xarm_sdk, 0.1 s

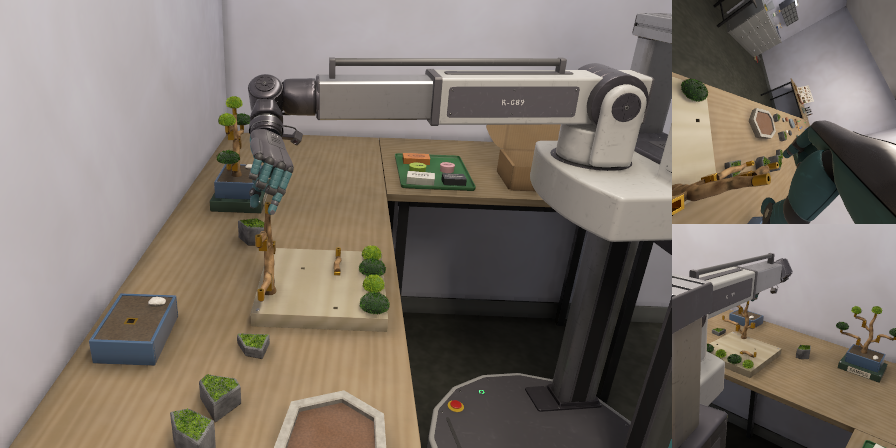R 740 107 198, 35 35 -87, -41 89 19, 35, tips 15 10 122, 15 85 123, 6 36 86, -8 31 78, -18 32 70. Base. Camera 748 1104 622, -13 -90 -42, -99 13 3
arm.set_servo_cartesian([740.0, 107.4, 197.9, 167.6, 26.8, -160.8])
arm.set_gripper_position(322)
arm.move_thumb(14.9, 10.4, 121.8)
arm.move_index(15.1, 85.0, 122.8)
arm.move_middle(5.8, 36.2, 86.5)
arm.move_ring(-8.4, 31.3, 77.9)
arm.move_little(-18.1, 32.1, 70.1)
base.move(0.0, 0.0, 0.0)

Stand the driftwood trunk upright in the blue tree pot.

arm.set_servo_cartesian([736.1, 93.1, 201.4, 155.3, 24.6, -178.4])
arm.set_gripper_position(374)
arm.move_thumb(15.1, 6.9, 121.8)
arm.move_index(15.1, 88.4, 122.3)
arm.move_middle(6.2, 35.7, 85.7)
arm.move_ring(-8.3, 31.2, 77.3)
arm.move_little(-17.8, 32.5, 70.6)
